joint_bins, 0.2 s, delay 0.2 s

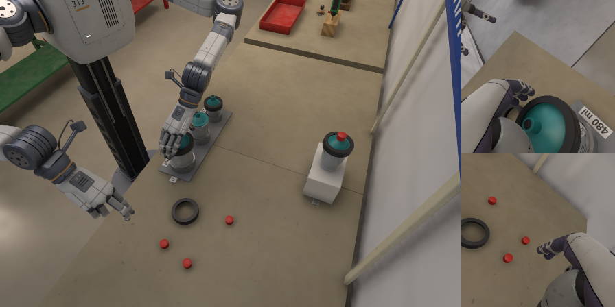R joints 60 69 -63 100 71 -55 15, 580 -350 1093, 0 0 -100, 96 29 0, 96, tips 15 -10 124, 24 104 125, 6 105 126, -9 40 66, -21 39 59. L joints 76 22 -92 90 91 -49 -24, 506 -60 1034, 0 1 -100, -6 100 1, 96, tips 15 20 119, 21 -114 120, 4 -115 121, -13 -114 117, -29 -112 97. Torso joints 848. Base. Camera 1038 -412 1731, -41 47 -78, 76 65 -1

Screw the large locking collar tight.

128 128 128 128 128 128 128 255 128 128 128 128 128 128 128 128 128 128 128 128 128 128 128 122 125 132 143 69 100 222 255 128 128 128 128 128 128 128 128 128 128 128 128 128 128 128 128 128 128 128
